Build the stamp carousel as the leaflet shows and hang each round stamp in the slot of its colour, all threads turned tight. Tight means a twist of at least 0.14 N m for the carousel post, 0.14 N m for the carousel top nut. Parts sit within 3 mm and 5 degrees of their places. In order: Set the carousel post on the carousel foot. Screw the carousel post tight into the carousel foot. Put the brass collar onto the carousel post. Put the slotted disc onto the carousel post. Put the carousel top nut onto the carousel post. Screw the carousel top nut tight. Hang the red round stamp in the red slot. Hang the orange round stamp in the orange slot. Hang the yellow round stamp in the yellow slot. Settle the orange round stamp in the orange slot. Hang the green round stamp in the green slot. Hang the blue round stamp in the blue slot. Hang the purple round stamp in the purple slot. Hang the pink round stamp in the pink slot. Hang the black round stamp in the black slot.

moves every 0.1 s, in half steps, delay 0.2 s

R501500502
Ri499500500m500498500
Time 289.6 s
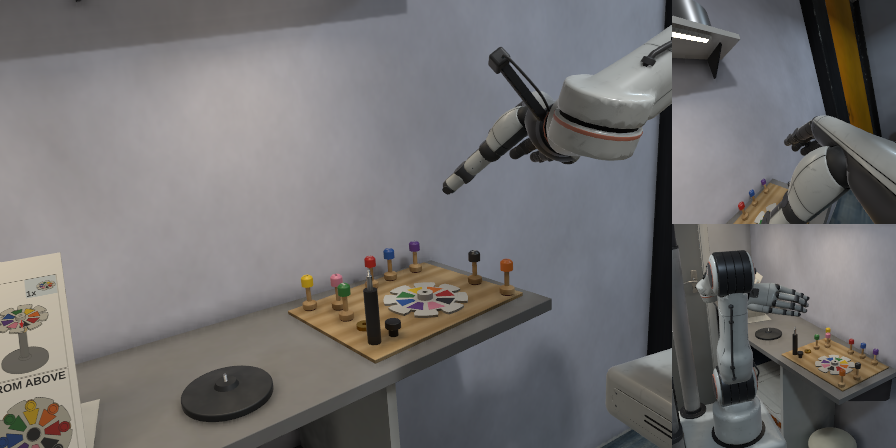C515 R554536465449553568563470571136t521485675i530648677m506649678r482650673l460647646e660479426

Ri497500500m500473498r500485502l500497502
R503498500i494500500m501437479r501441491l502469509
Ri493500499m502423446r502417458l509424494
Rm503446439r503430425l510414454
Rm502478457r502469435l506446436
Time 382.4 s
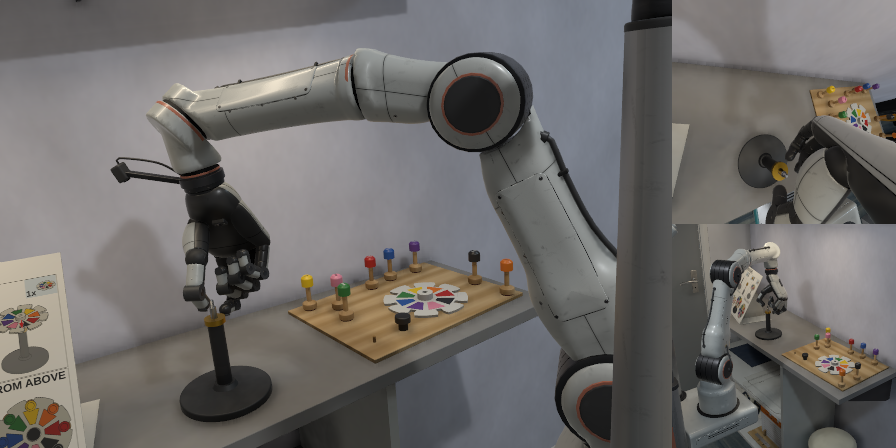C515 R448582444497585447524552582028t523532655i523601657m509562606r486557593l469556584e541510407

hold
Rt500502500i500499500
R505486502t500504499m500500499l501500500
R509472504500502500500t500502500m500501500
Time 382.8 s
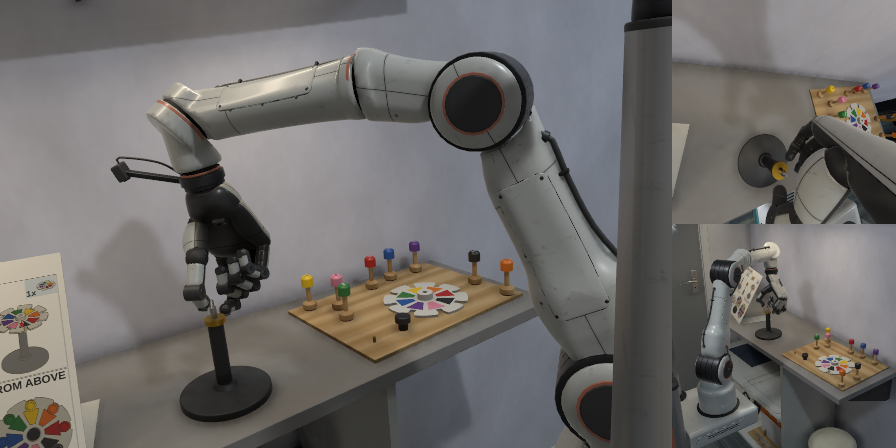C515 R448582444497585447524552582028t523533655i523601657m509562606r486557593l469556584e541510407

R524470515503506499500i500498500m500501500
R540478528506512496500m500500501
R556494542509516495500
R569512552510520493500
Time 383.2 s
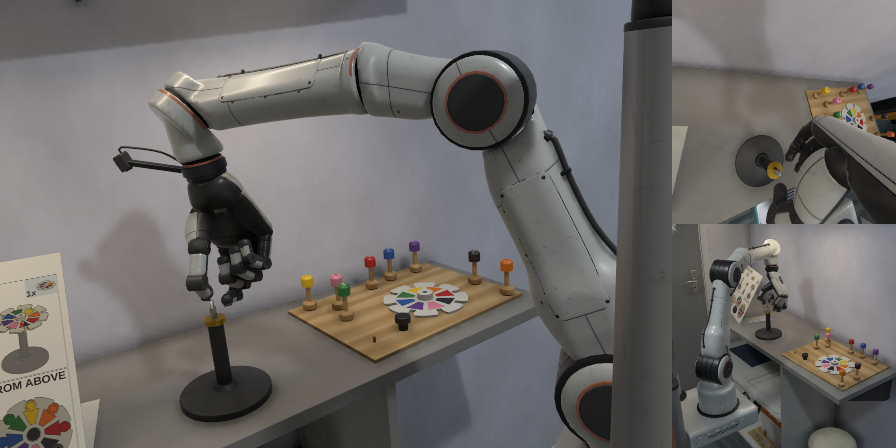C515 R452576447495586449529550582025t523535655i523599657m509562606r486557593l470556584e543509407

R577518558512522492500
R581520559513522490500
R581522559513522490500
R582524562513524490500
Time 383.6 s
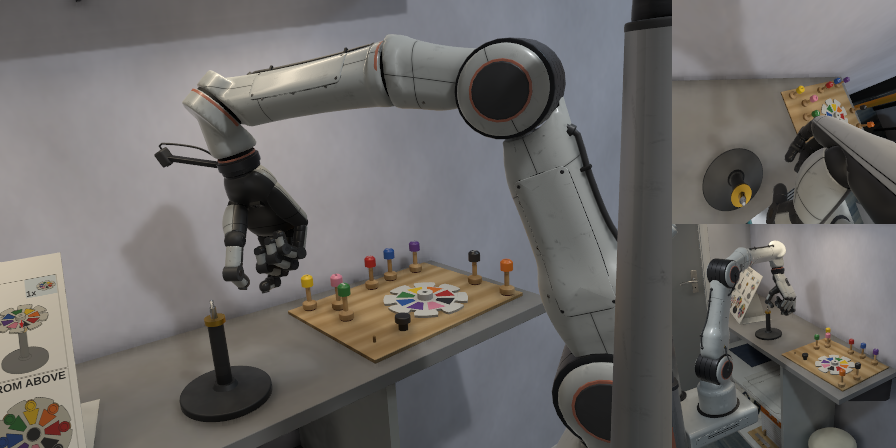C515 R466580458492590456542543580024t523535655i523599657m509562606r486557593l470556584e551506406

R580522561513524490500
R580522561515524491500
R581522559515524491500
R581522559513522490500
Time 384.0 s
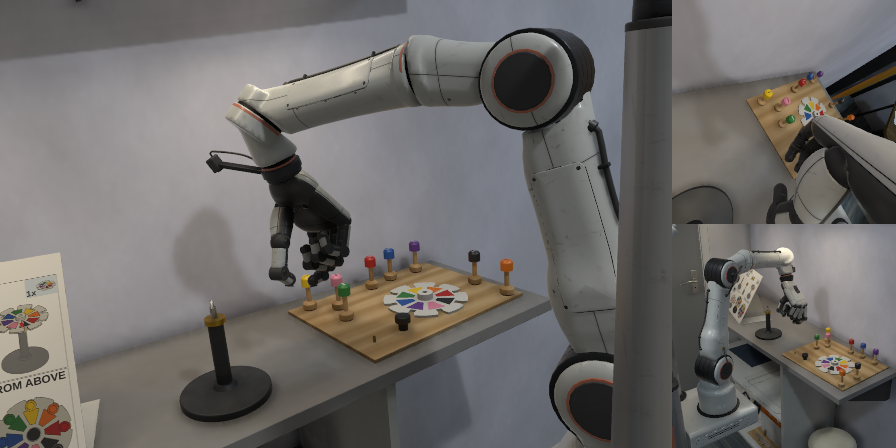C515 R485586474490594467561532573024t523535655i523599657m509562606r486557593l470556584e557505405

R580524561514522489500
R580524561516524489500
R579524559515524491500
R578522560513524490500
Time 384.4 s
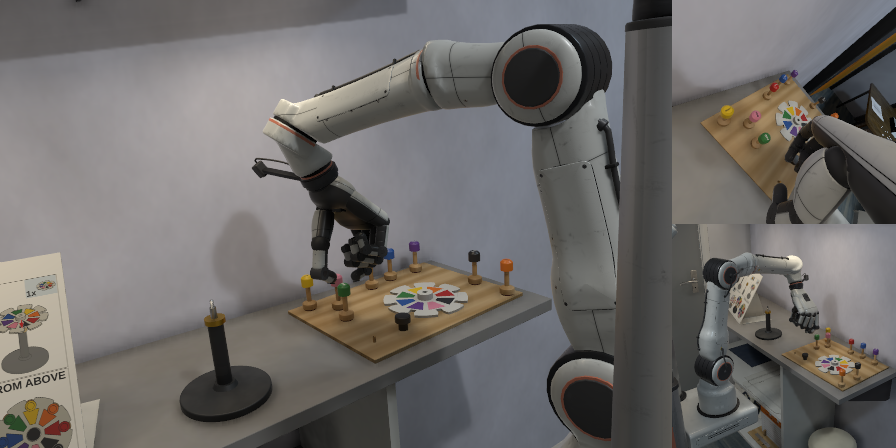C515 R503592488491597478574521563024t523535655i523599657m509562606r486557593l470556584e559504406

R578522562513524490500
R578524560515524491500
R578524560516522489500
R577524558514522489500
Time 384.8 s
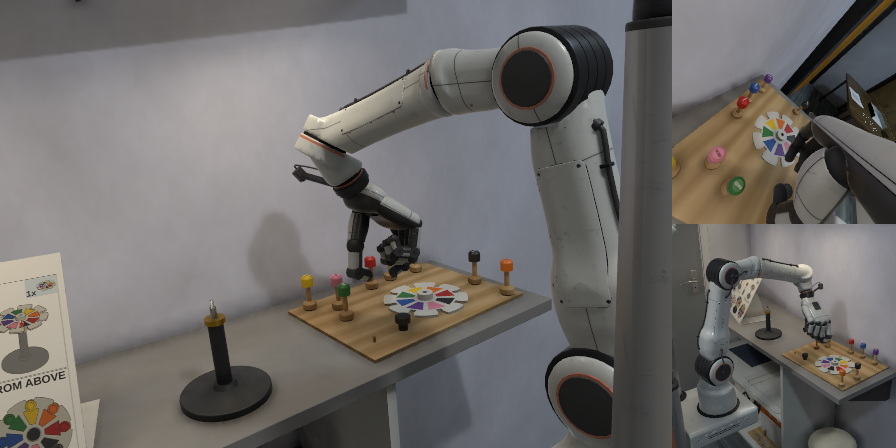C515 R518596500493599487585513552024t523535655i523599657m509562606r486557593l470556584e560505409

R567524551512520492500
R557524545511518494500
R537522529509512495500
R520522515504506495500
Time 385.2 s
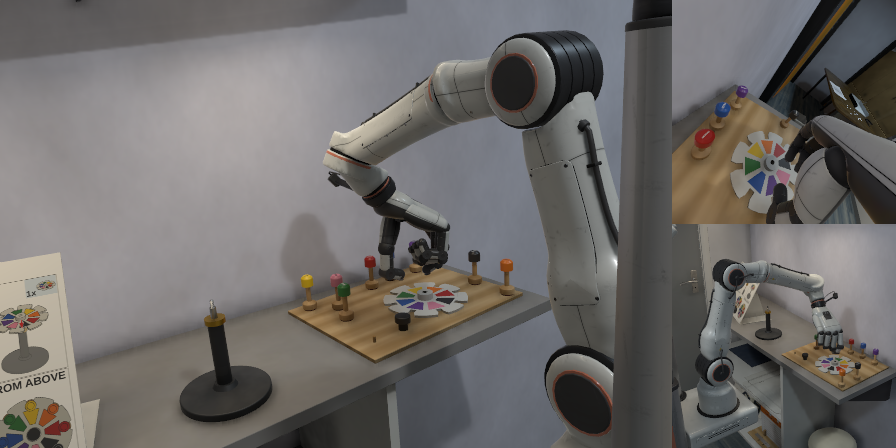C515 R535602514497600497593504537024t523535655i523599657m509562606r486557593l470556584e559506415

R508514506503502497500
hold
hold
hold
